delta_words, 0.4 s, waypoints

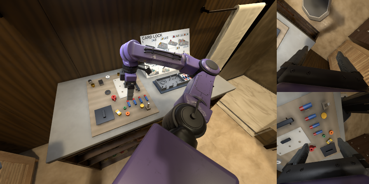R -54 415 359, -12 97 -20, 22 -17 -96, 94. L -400 321 -14, 0 100 0, -60 0 -80, 94. Base. Head -53 49. Camera 549, 0 76 65, 100 0 0

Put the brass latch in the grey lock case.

R right 34 down 8 away 44 tipaway 11 cw 4 tipright 7 L down 1 near 1 B500500500 E502500
